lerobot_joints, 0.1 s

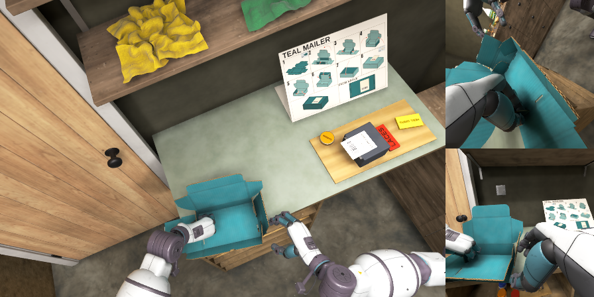R joints 48 30 -65 139 -17 -83 98, 520 80 103, 41 53 -74, 91 -29 29, 56, tips 21 20 153, 30 97 155, 5 96 155. L joints 57 67 -47 111 81 -50 -70, 660 321 24, 50 13 -86, 0 99 15, 0, tips 18 -47 153, 29 -63 152, 6 -65 153. Torso joints 486. Base. Camera 335 148 1200, 44 0 -90, -29 -95 -15
{"right_j1.pos": 47.8, "right_j2.pos": 29.8, "right_j3.pos": -64.8, "right_j4.pos": 138.7, "right_j5.pos": -17.3, "right_j6.pos": -83.1, "right_j7.pos": 98.1, "right_grip.pos": 47, "right_thumb_x.pos": 21.3, "right_thumb_y.pos": 20.1, "right_thumb_z.pos": 153.0, "right_index_x.pos": 29.9, "right_index_y.pos": 96.8, "right_index_z.pos": 154.8, "right_middle_x.pos": 5.3, "right_middle_y.pos": 95.9, "right_middle_z.pos": 154.9, "left_j1.pos": 57.0, "left_j2.pos": 67.1, "left_j3.pos": -47.4, "left_j4.pos": 110.9, "left_j5.pos": 80.8, "left_j6.pos": -49.8, "left_j7.pos": -69.9, "left_grip.pos": 0, "left_thumb_x.pos": 17.7, "left_thumb_y.pos": -46.5, "left_thumb_z.pos": 152.9, "left_index_x.pos": 28.6, "left_index_y.pos": -63.1, "left_index_z.pos": 152.1, "left_middle_x.pos": 6.1, "left_middle_y.pos": -65.4, "left_middle_z.pos": 153.0, "t1.pos": 486.1, "forward.pos": 0.0, "left.pos": 0.0, "turn_left.pos": 0.0}

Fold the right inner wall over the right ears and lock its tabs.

{"right_j1.pos": 49.0, "right_j2.pos": 21.4, "right_j3.pos": -69.1, "right_j4.pos": 134.4, "right_j5.pos": -26.3, "right_j6.pos": -93.0, "right_j7.pos": 94.5, "right_grip.pos": 47, "right_thumb_x.pos": 21.5, "right_thumb_y.pos": 19.8, "right_thumb_z.pos": 153.0, "right_index_x.pos": 29.9, "right_index_y.pos": 95.9, "right_index_z.pos": 154.8, "right_middle_x.pos": 5.4, "right_middle_y.pos": 95.9, "right_middle_z.pos": 154.9, "left_j1.pos": 56.6, "left_j2.pos": 66.3, "left_j3.pos": -48.0, "left_j4.pos": 109.2, "left_j5.pos": 81.0, "left_j6.pos": -49.8, "left_j7.pos": -71.0, "left_grip.pos": 0, "left_thumb_x.pos": 23.9, "left_thumb_y.pos": -70.5, "left_thumb_z.pos": 144.3, "left_index_x.pos": 28.8, "left_index_y.pos": -53.8, "left_index_z.pos": 148.4, "left_middle_x.pos": 6.5, "left_middle_y.pos": -58.9, "left_middle_z.pos": 150.7, "t1.pos": 485.0, "forward.pos": 0.1, "left.pos": 0.0, "turn_left.pos": 0.0}
